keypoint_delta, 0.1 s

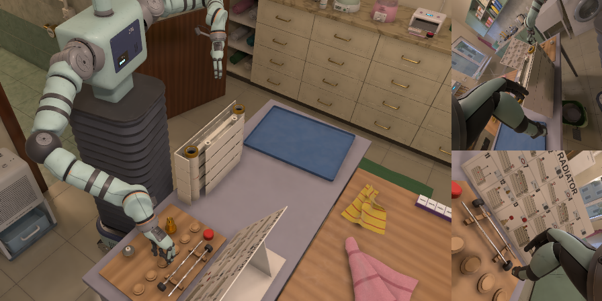R -150 1004 577, -12 98 -18, 85 1 -52, 23, tips 13 15 105, 13 64 105, 5 37 63. L -8 799 1287, 0 100 0, -16 0 99, 66, tips 13 1 104, 18 -79 106, 3 -78 106. Base. Camera 1968, 3 69 72, 100 -4 0

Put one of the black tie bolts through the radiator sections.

R500539475496499496494498493t500500500i500500500m500500500 L500500501499500504500500495t500500500i500500500 B500500500
